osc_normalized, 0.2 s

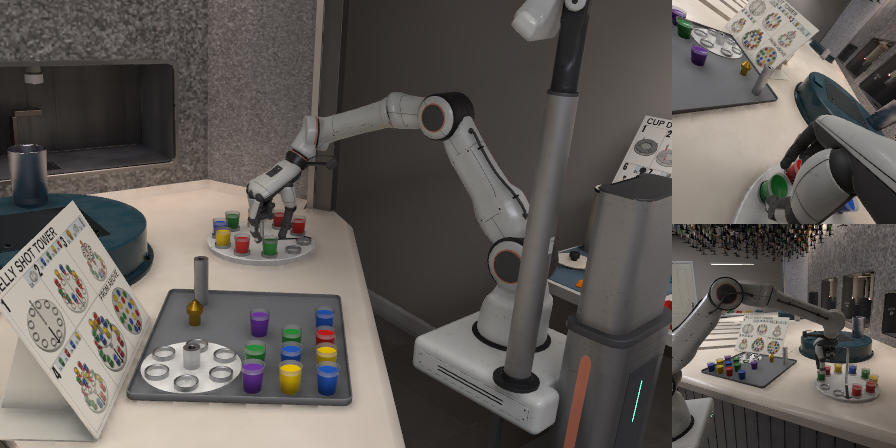R 692 194 79, 0 0 -100, 17 98 0, 29, tips 21 31 176, 21 101 178, 9 62 95, -14 57 83, -31 58 76. Camera -687 1247 719, 69 -64 -33, -66 -74 6

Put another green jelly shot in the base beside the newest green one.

[-0.165, 0.137, 0.077, 0.001, 0.001, 0.020, 0.57, 0.000, 0.000, 0.000, 0.000, 0.000, 0.000, -0.006, 0.000, 0.033, 0.000, 0.003, 0.013, 0.011, -0.019, 0.023]
